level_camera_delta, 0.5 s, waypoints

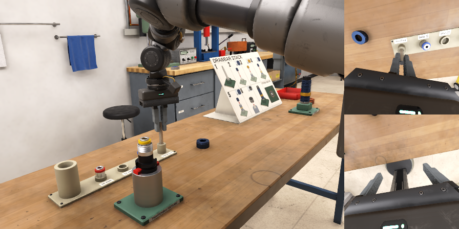R 312 82 770, 0 100 0, 67 0 74, 110. L -47 262 802, 0 100 0, -92 0 -39, 11. Base. Camera 1154, -1 27 96, 100 4 0

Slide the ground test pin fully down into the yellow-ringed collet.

R500500500 L498422465500469500489 B500500500
